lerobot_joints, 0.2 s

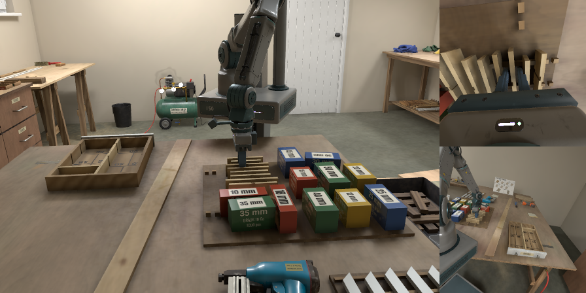R joints -46 51 -27 110 45 31 50, 495 195 39, 0 0 -100, -89 -45 0, 19. Torso joints 587. Base. Camera 1479 575 485, -86 -39 -34, -41 91 -3
{"j1.pos": -45.8, "j2.pos": 51.1, "j3.pos": -27.5, "j4.pos": 109.7, "j5.pos": 44.8, "j6.pos": 30.5, "j7.pos": 50.1, "grip.pos": 17, "t1.pos": 587.3, "forward.pos": 0.0, "left.pos": 0.0, "turn_left.pos": 0.0}

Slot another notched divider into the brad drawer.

{"j1.pos": -45.9, "j2.pos": 51.1, "j3.pos": -27.5, "j4.pos": 109.7, "j5.pos": 44.7, "j6.pos": 30.6, "j7.pos": 50.2, "grip.pos": 0, "t1.pos": 587.3, "forward.pos": 0.0, "left.pos": 0.0, "turn_left.pos": 0.0}
